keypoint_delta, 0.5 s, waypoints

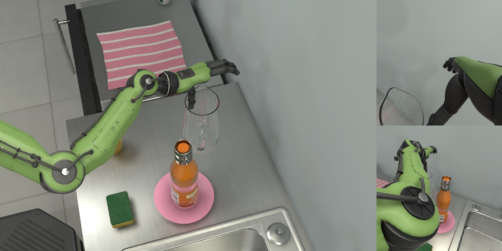R 58 947 771, 57 82 9, 72 -55 42, 96, tips 15 -31 112, 21 124 113, 4 124 113, -13 125 110. Camera 1232, -1 82 57, 100 1 0

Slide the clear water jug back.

R513517526391500527448572431t499500500m500500500r500499501
